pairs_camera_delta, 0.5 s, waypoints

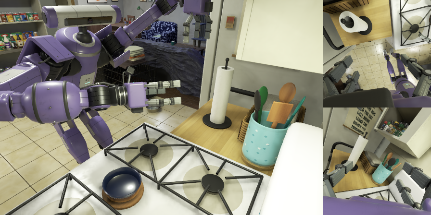R 37 -58 709, 94 -11 33, 34 11 -93, 128. L 141 -290 863, -1 88 48, -59 38 -71, 128. Camera 1453, 1 -88 -48

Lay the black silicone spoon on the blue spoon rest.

R: position x=+195 y=+49 z=-20 rotation rx=+21.5 ry=+20.0 rz=+4.5 | L: position x=+0 y=+0 z=+0 rotation rx=+0.0 ry=+0.0 rz=+0.1
